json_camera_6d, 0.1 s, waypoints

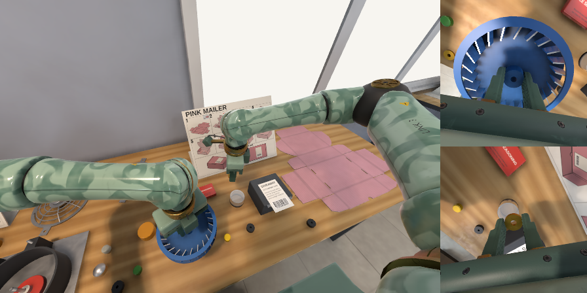R 43 97 545, -1 73 68, 4 -68 73, 27. L -87 216 421, 0 73 68, 79 -41 45, 27. Base. Camera 1384, 0 -74 -67
{"right": {"position": [0.043, 0.097, 0.545], "rotation": [-0.999, -0.037, 0.024, 0.042, -0.681, 0.731], "gripper": 0.027}, "left": {"position": [-0.087, 0.216, 0.421], "rotation": [-0.611, -0.538, 0.580, 0.791, -0.414, 0.449], "gripper": 0.027}, "base": [0.000, 0.000, 0.000]}

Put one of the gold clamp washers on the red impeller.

{"right": {"position": [0.050, 0.102, 0.530], "rotation": [-1.000, -0.002, -0.003, -0.001, -0.675, 0.738], "gripper": 0.017}, "left": {"position": [-0.087, 0.216, 0.422], "rotation": [-0.606, -0.540, 0.584, 0.795, -0.409, 0.447], "gripper": 0.000}, "base": [0.000, 0.000, 0.000]}
